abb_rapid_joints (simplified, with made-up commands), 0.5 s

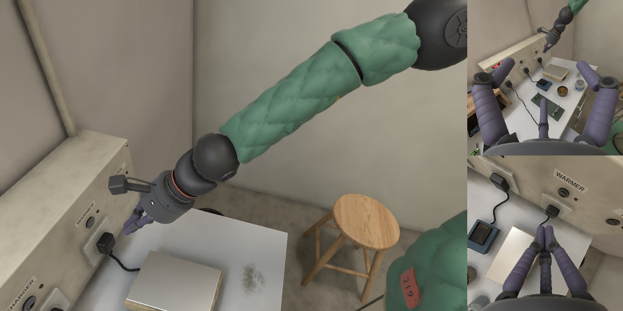R joints -10 39 53 48 122 -8 -6, 726 19 926, 59 26 -76, 76 -49 43, 2. L joints 62 14 27 109 67 82 32, 389 344 1082, 68 -73 -7, -69 -66 29, 102. Torso joints 297. Camera 498 270 1411, 13 -73 -67, -96 -27 11
T_ROB_R: MoveAbsJ [-9.9,38.6,52.6,48.4,121.8,-8.3,-6.0], v10, fine, tool0;
T_ROB_R: g_MoveTo 2.0;
T_ROB_L: MoveAbsJ [61.7,14.4,26.5,109.2,66.9,81.7,31.7], v10, fine, tool0;
T_ROB_L: g_MoveTo 102.0;
Set_torso [297.0];

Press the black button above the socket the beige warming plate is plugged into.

T_ROB_R: MoveAbsJ [-11.4,45.2,49.7,41.9,121.5,-12.8,-4.9], v60, fine, tool0;
T_ROB_R: g_MoveTo 0.3;
T_ROB_L: MoveAbsJ [61.7,14.4,26.5,109.2,66.9,81.8,31.7], v10, fine, tool0;
